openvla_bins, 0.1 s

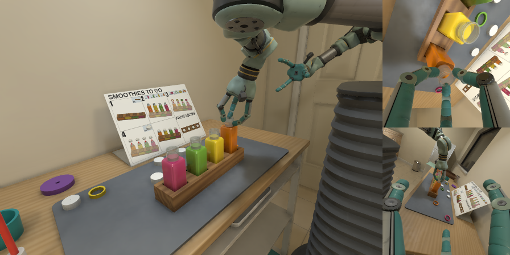R 459 -247 859, -77 31 -56, -64 -23 74, 142, tips 0 -82 147, 71 41 147, -71 41 147. L 134 -31 629, -23 82 52, -93 -4 -35, 28, tips 0 22 146, 20 -11 146, -19 -11 146. Base. Camera 346, -5 -95 -31

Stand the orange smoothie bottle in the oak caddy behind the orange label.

128 128 128 128 128 128 255 128 128 128 128 128 128 128 128 128 128 130 129 128 128 128 24 128 128 128 128 128 128 128 128 128 128 128 128
